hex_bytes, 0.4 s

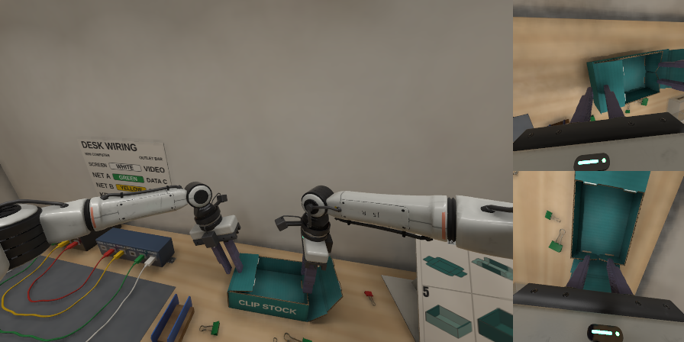R 144 464 349, 0 100 1, 16 -1 99, 42. L -69 458 382, 33 94 -5, 93 -33 -16, 27. Base. Camera 534, 0 35 94, 100 0 0

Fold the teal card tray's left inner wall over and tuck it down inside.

800800800800800800AE37FE7EC96FAC17FD7F8C7E800800800
